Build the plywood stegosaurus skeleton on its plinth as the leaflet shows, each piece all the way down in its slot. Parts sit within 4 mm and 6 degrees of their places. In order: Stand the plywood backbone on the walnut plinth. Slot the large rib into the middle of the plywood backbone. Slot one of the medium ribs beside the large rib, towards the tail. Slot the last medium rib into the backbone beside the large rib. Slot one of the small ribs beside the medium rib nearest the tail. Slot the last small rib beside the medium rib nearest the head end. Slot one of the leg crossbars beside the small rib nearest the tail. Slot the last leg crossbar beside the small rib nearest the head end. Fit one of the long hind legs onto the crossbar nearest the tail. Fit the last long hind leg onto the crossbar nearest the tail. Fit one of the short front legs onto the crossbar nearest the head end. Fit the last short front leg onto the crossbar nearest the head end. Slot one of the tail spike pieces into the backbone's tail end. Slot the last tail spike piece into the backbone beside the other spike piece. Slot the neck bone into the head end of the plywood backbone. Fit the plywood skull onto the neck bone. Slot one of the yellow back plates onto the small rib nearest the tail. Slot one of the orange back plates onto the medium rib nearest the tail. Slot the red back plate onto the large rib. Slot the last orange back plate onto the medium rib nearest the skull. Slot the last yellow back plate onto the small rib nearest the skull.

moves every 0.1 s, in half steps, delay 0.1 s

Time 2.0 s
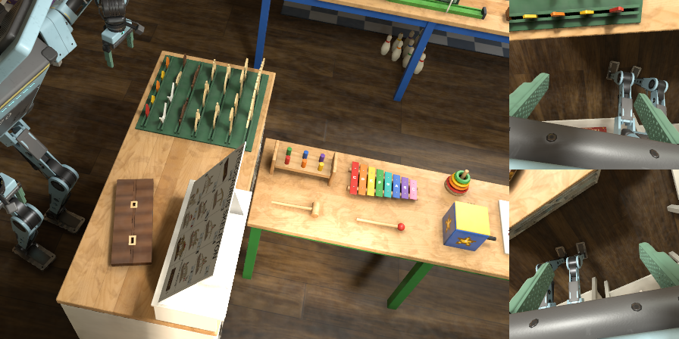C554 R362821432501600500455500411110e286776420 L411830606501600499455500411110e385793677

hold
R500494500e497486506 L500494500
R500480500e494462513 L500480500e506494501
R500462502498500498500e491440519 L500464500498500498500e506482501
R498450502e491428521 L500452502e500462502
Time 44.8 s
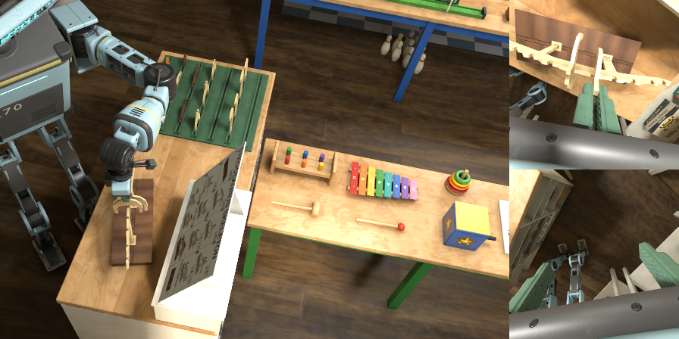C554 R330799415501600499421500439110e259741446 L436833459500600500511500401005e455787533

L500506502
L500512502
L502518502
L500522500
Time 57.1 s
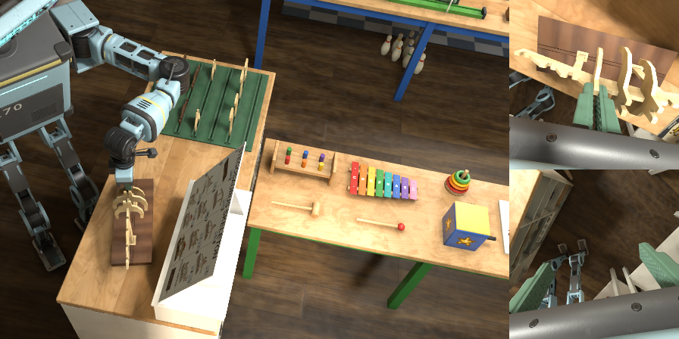C554 R330799415501600499421500439110e259741446 L435844477500600500511500401005e464793548

hold
L500504500500502500517
hold
hold
L502500500
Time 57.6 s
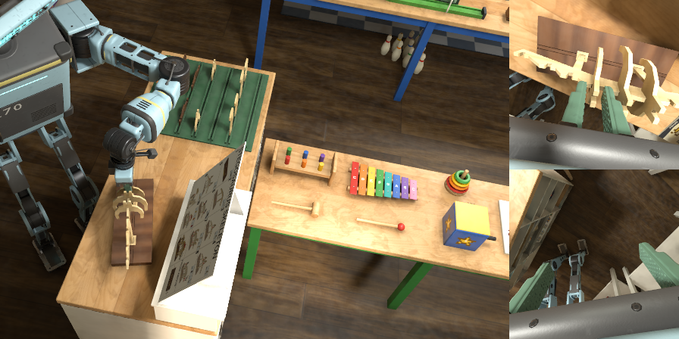C554 R330799415500600499421500439110e259741446 L435845477500600500510500401022e464793548

L502488500
L500472500
L500458500
L500452500
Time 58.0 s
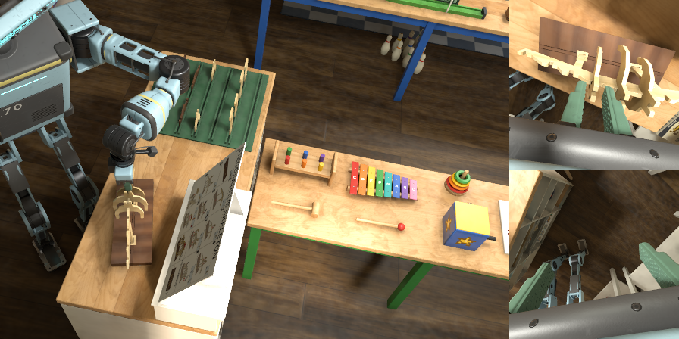C554 R330799415501600499421500439110e259741446 L435839477500600499510499401022e464791548

L505458509502496500500
L510476524502490500500
L523496548500482500500e519494548
L535510574500472500500e528500579
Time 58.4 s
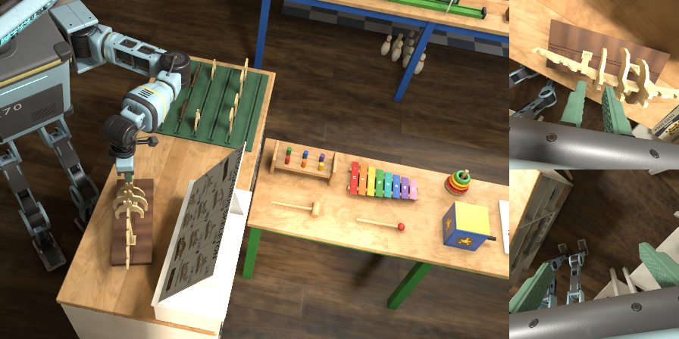C554 R330799414501600499421500439110e259741446 L437834482500600500518500402022e467788553

L542520592500466500500e529508598
L545524598500464500500
L545524598500464500500
L546522596500466500500
